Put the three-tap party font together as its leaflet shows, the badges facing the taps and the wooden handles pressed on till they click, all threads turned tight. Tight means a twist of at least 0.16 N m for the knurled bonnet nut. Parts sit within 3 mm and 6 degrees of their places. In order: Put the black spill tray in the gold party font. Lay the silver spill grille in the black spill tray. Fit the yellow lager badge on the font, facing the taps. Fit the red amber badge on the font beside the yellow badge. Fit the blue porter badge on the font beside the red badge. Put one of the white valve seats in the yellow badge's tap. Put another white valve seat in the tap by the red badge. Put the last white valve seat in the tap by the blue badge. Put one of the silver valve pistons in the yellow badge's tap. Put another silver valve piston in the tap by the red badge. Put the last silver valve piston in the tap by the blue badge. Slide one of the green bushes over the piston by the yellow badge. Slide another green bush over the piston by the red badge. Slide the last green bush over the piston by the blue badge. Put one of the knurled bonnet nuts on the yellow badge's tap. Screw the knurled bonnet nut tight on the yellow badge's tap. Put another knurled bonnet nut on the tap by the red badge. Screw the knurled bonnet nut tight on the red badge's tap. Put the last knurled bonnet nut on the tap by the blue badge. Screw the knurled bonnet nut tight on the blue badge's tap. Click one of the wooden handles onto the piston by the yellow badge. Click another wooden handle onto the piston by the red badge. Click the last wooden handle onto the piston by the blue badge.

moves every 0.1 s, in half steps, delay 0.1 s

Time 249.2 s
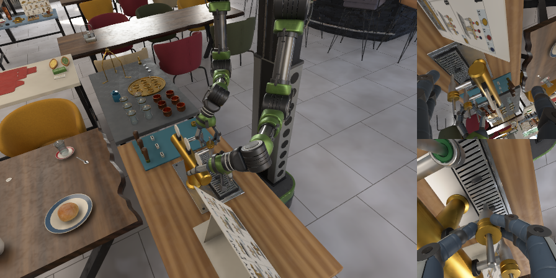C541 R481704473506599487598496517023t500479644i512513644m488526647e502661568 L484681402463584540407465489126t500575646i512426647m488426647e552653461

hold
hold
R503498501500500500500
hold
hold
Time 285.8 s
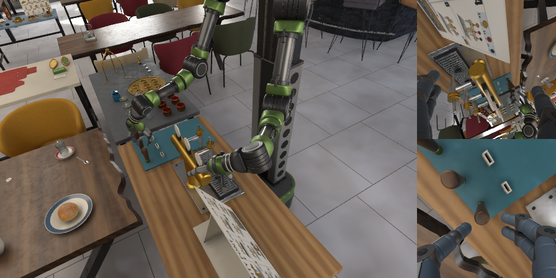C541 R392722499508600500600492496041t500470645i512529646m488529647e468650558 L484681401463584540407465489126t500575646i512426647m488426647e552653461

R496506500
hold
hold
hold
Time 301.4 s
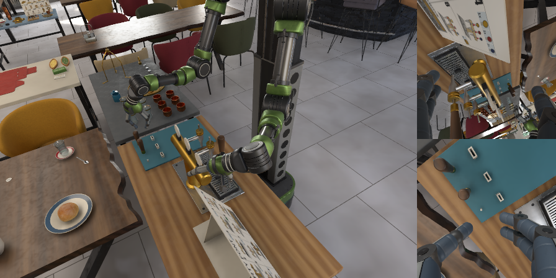C541 R392703510508600500600492498037t500472645i512527646m488527647e471654566 L484681402463584540407465489126t500575646i512426647m488426647e552653461

R452600534499516503500
R471584522
R488556511
R498528505
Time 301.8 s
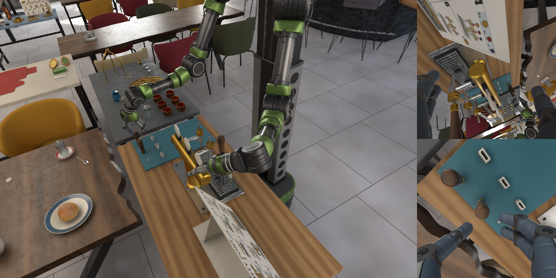C541 R382720517508600499599492488037t500472645i512527646m488527647e465651565 L484681402463584540407465489126t500575646i512426647m488426647e552653461

hold
hold
hold
hold
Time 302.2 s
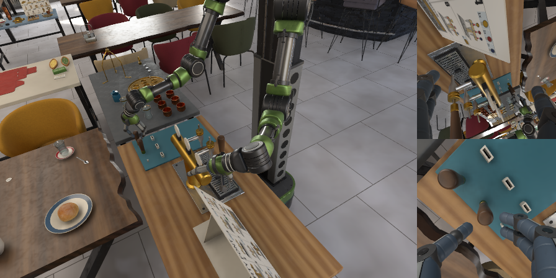C541 R382724517507600499599493488037t500472645i512527646m488527647e465651565 L484681402463584540407465489126t500575646i512426647m488426647e552653461

R498510501
R498524501500502500500
R498540501
R499550503
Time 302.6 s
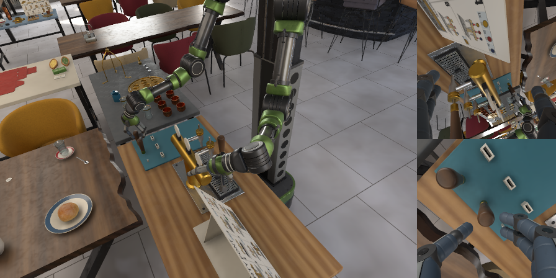C541 R381726517507600499599493488037t500472645i512527646m488527647e464651565 L484681402463584540407465489126t500575646i512426647m488426647e552653461

R501544502
R501532502
R501518502
hold
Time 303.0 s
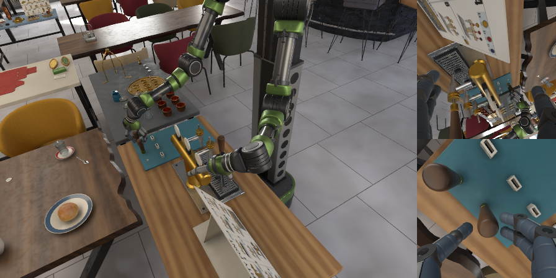C541 R381733517507600499599493487037t500472645i512527646m488527647e462649563 L484681402463584540407465489126t500575646i512426647m488426647e552653461

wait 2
Rt500503500i500496500m500496500
Rt500504500i500495500m500495500
Rt500504500m500495500
Rt500504500i500495500m500495500
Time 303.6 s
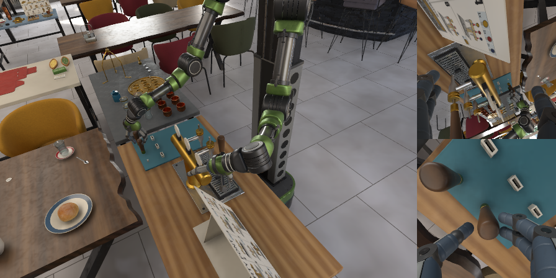C541 R381734517507600499599493487033t500474645i512524646m488524647e462649563 L484681402463584540407465489126t500575646i512426647m488426647e552653461

Rt500504500i500495500m500495500
Rt500504500i500495500m500495500
Rt500499500i500499500m500495500
Rt500504499i500497499m500497499
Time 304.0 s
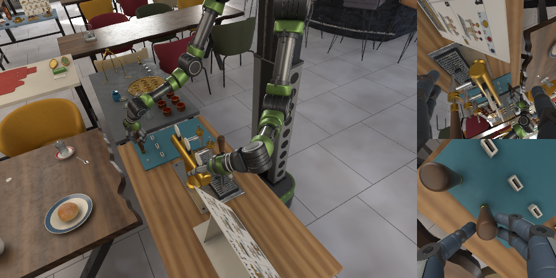C541 R381734517507600499599493487024t500478645i512520647m488519647e462649563 L484681402463584540407465489126t500575646i512426647m488426647e552653461

Rt500514495i500490496m500491496
Rt500522491i500484494m500486494
R501496502t500517494i500487496m500488496
R501484502m500488496
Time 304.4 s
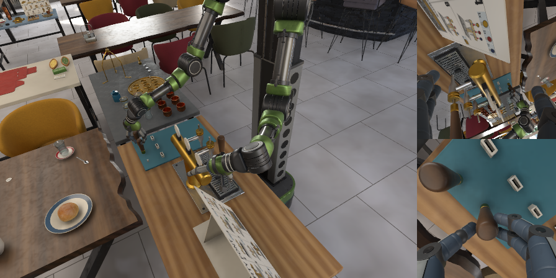C541 R381734517507600499599493487021t500480644i512519646m488518646e462649563 L484681402463584540407465489126t500575646i512426647m488426647e552653461

R502472504
R502458504i500486495
R502452504
R501462502t500517493i500484494m500485494
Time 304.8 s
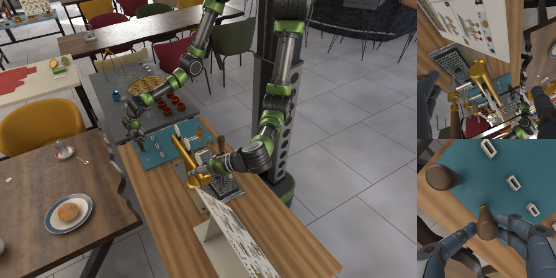C541 R381731517507600499599493487021t500480644i512519646m488518646e463650564 L484681402463584540407465489126t500575646i512426647m488426647e552653461

Rt500520492i500483494m500484494
Rt500522491i500481493m500482493
R501496502
hold
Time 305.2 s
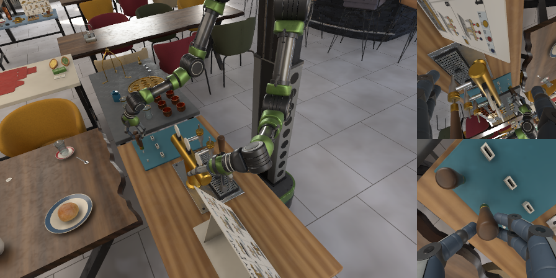C541 R381726517507600499599493487020t500480644i512519646m488518646e464651564 L484681402463584540407465489126t500575646i512426647m488426647e552653461

hold
R512464505500494500500
R522428507500488500500
R532394506500482500500
R543376505500480500500
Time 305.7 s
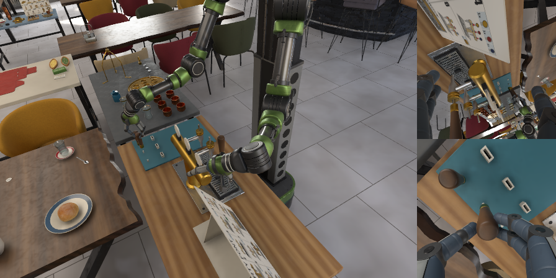C541 R382721517507600499599493490020t500480644i512519646m488518646e466652566 L484681402463584540407465489126t500575646i512426647m488426647e552653461

R555372498500478500500
R566372493500476500500
R574378486501476497500
R581382478501476497500
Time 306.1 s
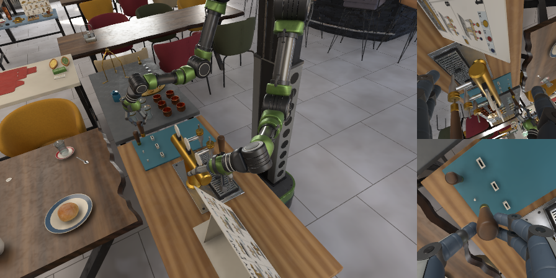C541 R391701517506600500600494502020t500480644i512519646m488518646e473656569 L484681402463584540407465489126t500575646i512426647m488426647e552653461

R589392472501476497500
R597398465502476499500
R605408459502478499500
R609416454502478499500
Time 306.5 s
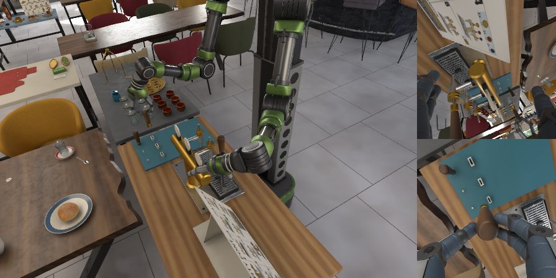C541 R405682512506600501599493516020t500480644i512519646m488518646e478657569 L484681402463584540407465489126t500575646i512426647m488426647e552653461

R613426448499478498500
R615434444499476498500
R620442440499476498500
R621450439501476497500
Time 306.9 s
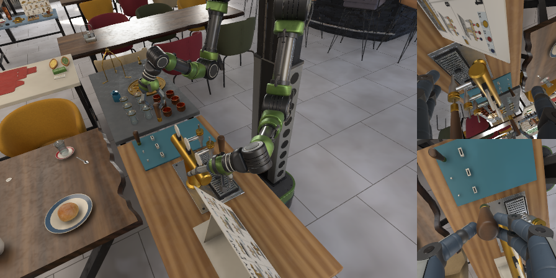C541 R423669504506600502596494528020t500480644i512519646m488518646e483658566 L484681402463584540407465489126t500575646i512426647m488426647e552653461

R622460436501478497500
R624468435501478497500
R625476432500476500500
R624484431500476500500
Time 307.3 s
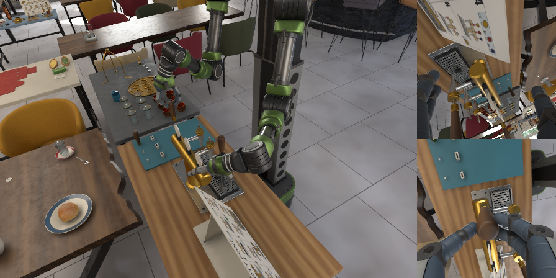C541 R444662493506600504591493541020t500480644i512519646m488518646e488657560 L484681401463584540407465489126t500575646i512426647m488426647e552653461

R624494431499476498500
R624506431499478498500
R621520430499478498500
R614532433499480498500
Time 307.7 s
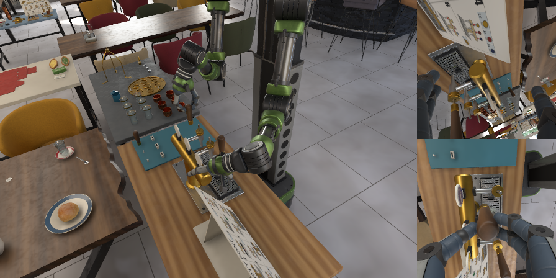C541 R462660482505600505585493552020t500480644i512519646m488518646e494656555 L484681401463584540407465489126t500575646i512426647m488426647e552653461

R589544449499486498500
R559548467
R530536484
hold
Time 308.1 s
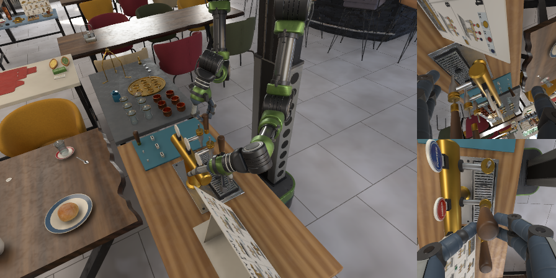C541 R481667470505600505579493561020t500480644i512519646m488518646e500655552 L484681401463584540407465489126t500575646i512426647m488426647e552653461

R504506503
hold
hold
hold
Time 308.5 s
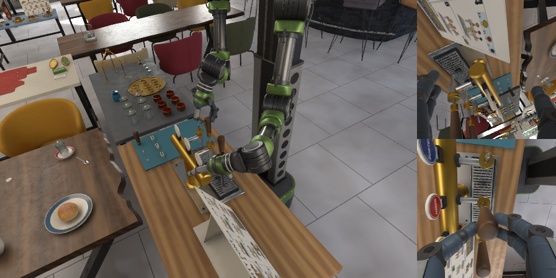C541 R482670470506600505579493561020t500480644i512519646m488518646e500655553 L484681402463584540407465489126t500575646i512426647m488426647e552653461

R502500504498500501500
R500504504t500521491i500480492
R501508506
R500510504
R502512504
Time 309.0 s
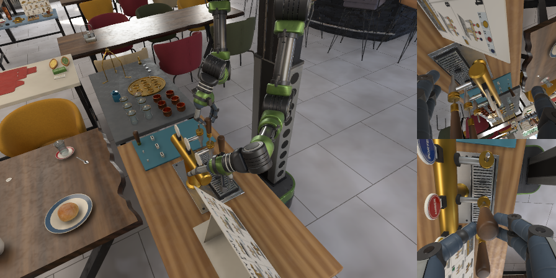C541 R482671470505600504579493561020t500480644i512519646m488517646e500656554 L484681401463584540407465489126t500575646i512426647m488426647e552653461

R502512504
R502516504
R500518504
R500518504
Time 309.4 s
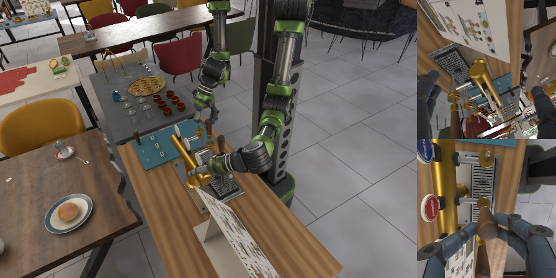C541 R482673470505600504579493561020t500480644i512519646m488517646e500656555 L484681401463584540407465489126t500575646i512426647m488426647e552653461

R499514503
hold
R501502502
hold
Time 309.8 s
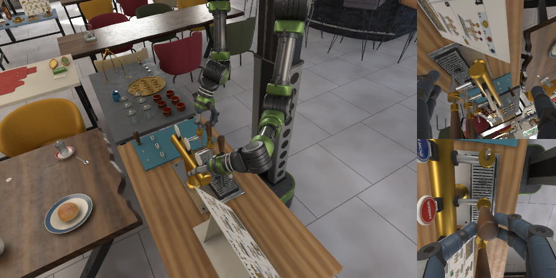C541 R482676470505600504579493561020t500480644i512519646m488517646e501657556 L484681402463584540407465489126t500575646i512426647m488426647e552653461

hold
R500502504
R500508504
R500512504
R501514502
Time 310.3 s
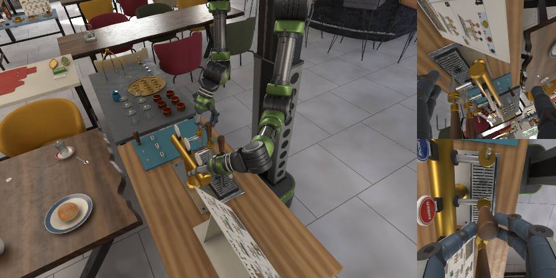C541 R482677470505600504579493561020t500480644i512519646m488517646e501657556 L484681401463584540407465489126t500575646i512426647m488426647e552653461

R502518504
R500520504
R500520504
hold
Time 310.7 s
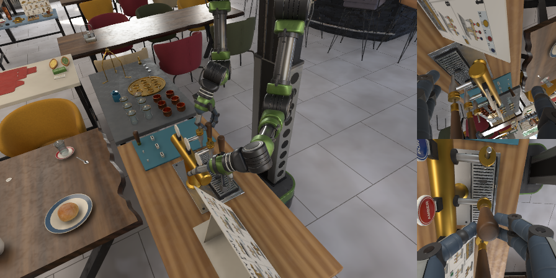C541 R482677470505600504579494561020t500481644i512519646m488517646e501657557 L484681402463584540407465489126t500575646i512426647m488426647e552653461

Rt500521491i500482493
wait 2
R501506506
R501496506
R500492504
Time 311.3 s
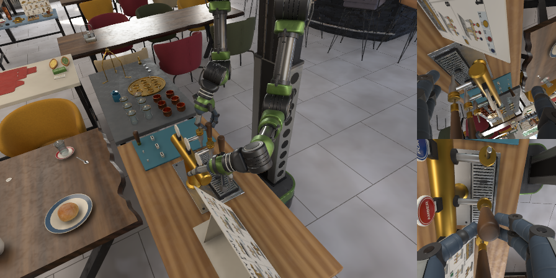C541 R482677470505600504579494561020t500482643i512519646m488518646e501657556 L484681402463584540407465489126t500575646i512426647m488426647e552653461

R500492504
R502492504
hold
hold
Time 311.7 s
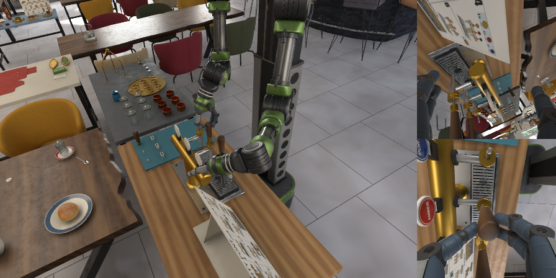C541 R482677470505600504579493561020t500481644i512520646m488518646e501657556 L484681401463584540407465489126t500575646i512426647m488426647e552653461

hold
hold
R502498504
hold
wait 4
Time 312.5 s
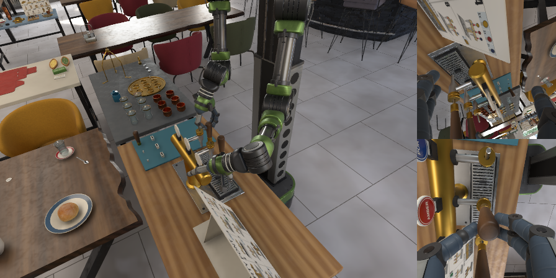C541 R482677470505600504579493561020t500481644i512520646m488518646e501657557 L484681401463584540407465489126t500575646i512426647m488426647e552653461

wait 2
Rt500519492m500483493
Rt500510496i500491497m500491497
Rt500499500i500500501m500500501
Rt500499500i500502500m500502500
Rt500498500i500503500m500503500
Rt500497500i500504499m500504499
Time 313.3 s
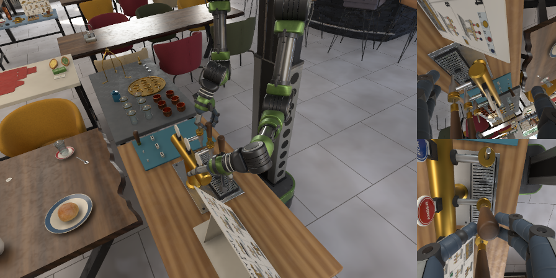C541 R482677470505600504579493561024t500479644i512521647m488519647e501657557 L484681401463584540407465489126t500575646i512426647m488426647e552653461

Rt500494501i500505500m500507500
Rt500494501m500506500
Rt500496501
R499484503
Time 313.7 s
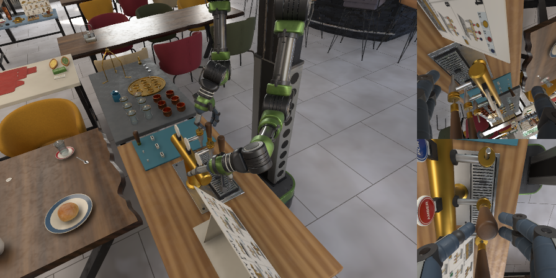C541 R482677470505600504579493561034t500474645i512526646m488525647e501657556 L484681401463584540407465489126t500575646i512426647m488426647e552653461

R499460503
R480442513498504501500
R453440531500512500500
R420458551500520500500
